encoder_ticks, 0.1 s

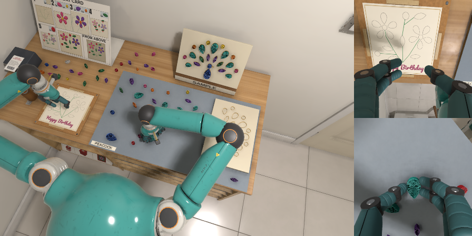R joints 140 57 -85 122 109 -82 -39, 397 -49 832, 0 0 -100, -68 73 0, 19, tips 0 -18 146, 12 18 147, -12 18 146. L joints 146 114 -89 121 -68 103 -51, 394 384 912, 1 0 -100, 0 -100 0, 40, tips 0 29 145, 12 -28 147, -12 -28 147. Torso joints 279. Base. Camera 102 -242 1812, 39 11 -92, 29 -96 1
3640,2693,1078,3434,3287,1117,1601,19,0,-18,146,12,18,147,-12,18,146,3705,3344,1041,3419,1275,3219,1466,40,0,29,145,12,-28,147,-12,-28,147,279,0,0,2048

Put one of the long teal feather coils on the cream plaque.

3657,2705,1088,3429,3311,1102,1588,5,0,-12,143,12,13,145,-12,14,145,3705,3344,1041,3419,1275,3219,1467,40,0,30,146,12,-28,147,-12,-28,147,278,0,0,2048
